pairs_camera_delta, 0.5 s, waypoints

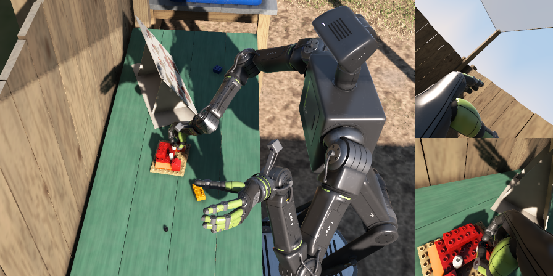R -128 26 1939, -33 75 57, -50 -65 57, 4, tips 19 32 106, 18 59 108, 6 44 64, -10 41 58, -22 41 53. L -7 127 1083, -98 -4 -21, -17 -45 88, 96, tips 15 12 123, 21 -106 124, 4 -106 125, -13 -107 122, -28 -104 102. Base. Camera 1512, 2 -67 -74

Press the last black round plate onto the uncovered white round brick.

R: position x=+1 y=-17 z=-23 rotation rx=+0.0 ry=-0.1 rz=+0.0 grip=+9 thumb thumb_x=+0 thumb_y=-5 thumb_z=+0 index index_x=-1 index_y=+8 index_z=-1 middle middle_x=+0 middle_y=-1 middle_z=+8 ring ring_x=+0 ring_y=-2 ring_z=+5 little little_x=+0 little_y=-1 little_z=+4 | L: position x=+0 y=+0 z=+0 | base forward=+0 left=+0 turn_left=+0.0
